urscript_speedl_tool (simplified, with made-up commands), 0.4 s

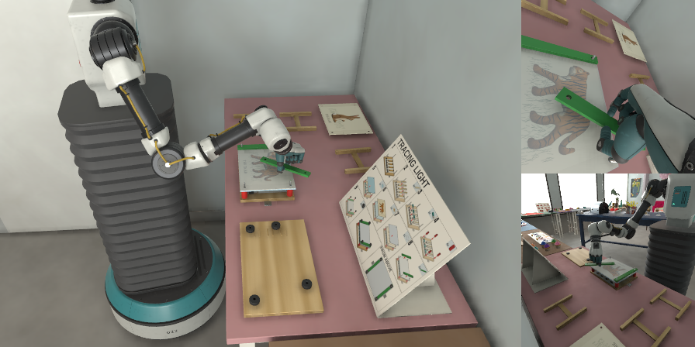R 88 828 1066, 1 100 -1, 53 0 85, 8, tips 18 30 107, 18 63 108, 6 44 65, -10 41 58, -22 41 52. Base. Camera 906, 0 62 78, 100 -1 0

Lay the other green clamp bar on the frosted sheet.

speedl(in_tool([0.021, -0.096, -0.013, 0.00, 0.01, -0.72]), a=5)
rq_move(255)
set_thumb([0.000, 0.000, 0.000])
set_index([0.000, 0.000, 0.000])
set_middle([0.000, 0.000, 0.000])
set_ring([0.000, 0.000, 0.000])
set_little([0.000, 0.000, 0.000])
set_base([0.000, 0.000, 0.000])
